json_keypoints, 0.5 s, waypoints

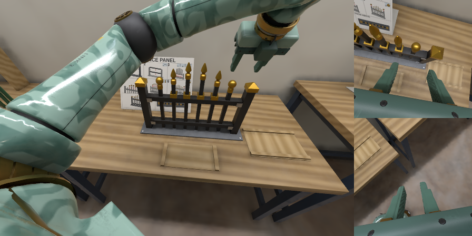R 408 -463 394, 50 0 -86, 0 -100 0, 28. L 611 113 381, 43 24 -87, 50 -87 1, 56. Base. Head 35 44. Camera 179 47 551, 59 42 -69, 58 -82 0
{"right": {"points": [347.7, -462.7, 497.7, 408.0, -438.6, 394.0, 408.0, -486.9, 394.0]}, "left": {"points": [559.8, 84.1, 485.0, 630.2, 79.8, 380.8, 592.5, 145.9, 380.3]}, "base": [0.0, 0.0, 0.000], "head": [0.616, 0.764]}

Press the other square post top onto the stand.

{"done": true}
